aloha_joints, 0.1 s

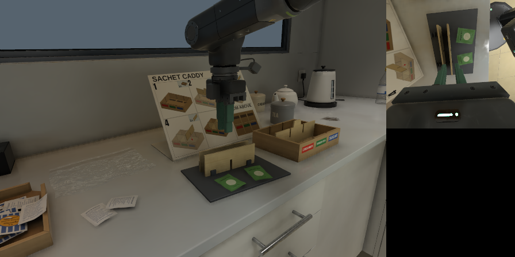R joints 25 25 76 0 79 102, 468 -261 1036, 0 0 -100, -80 60 0, 20. Torso joints 385. Base. Camera 286 269 1203, 44 -85 -29, -89 -45 -5
[0.432, 0.430, 1.330, -0.003, 1.378, 1.785, 0.18, 0.385, 0.000, 0.000, 0.000]

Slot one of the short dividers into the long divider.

[0.433, 0.433, 1.340, -0.002, 1.364, 1.783, 0.18, 0.384, 0.000, 0.000, 0.000]
